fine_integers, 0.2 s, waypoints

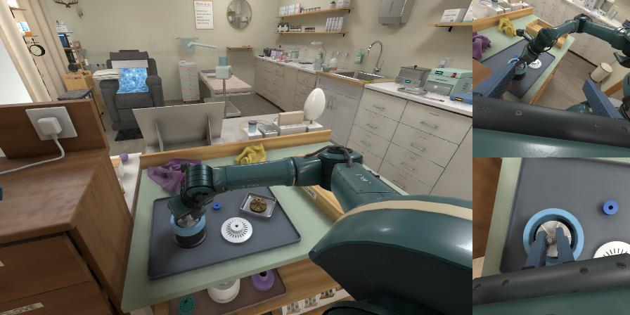R 524 -244 898, 50 -2 -86, -3 -100 0, 16. L 424 52 1173, -10 -93 -35, -99 7 10, 110. Base. Camera 97 -60 1355, 64 -57 -51, -66 -75 0
52440,-24371,89832,30208,-470,8141,1643,42404,5185,117256,14416,-14336,8885,11000,0,0,0

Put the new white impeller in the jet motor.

52438,-24372,88930,30204,-465,8169,0,42398,5186,117258,14414,-14335,8886,11000,8,18,0
